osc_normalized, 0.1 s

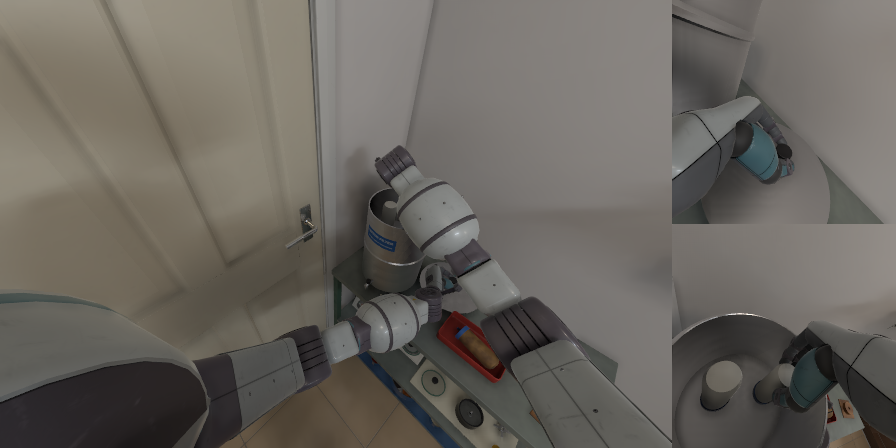R 775 51 320, 1 0 -100, 63 -78 0, 41, tips 21 27 153, 30 89 155, 5 88 155. L 809 -150 42, 52 -67 -54, -79 -61 0, 11, tips 21 -36 153, 23 -80 154, 9 -56 78. Base. Camera 101 33 857, 68 30 -67, 41 -91 0

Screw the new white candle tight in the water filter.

[0.002, -0.003, 0.003, -0.004, -0.001, 0.014, 0.52, -0.006, -0.051, 0.009, 0.000, 0.038, 0.006, 0.000, 0.022, 0.006, 0.000, 0.000, 0.000, 0.000, 0.000, 0.000, 1.00, 0.000, 0.000, 0.000, 0.000, 0.000, 0.000, 0.000, 0.000, 0.000, 0.000, 0.000, 0.000]
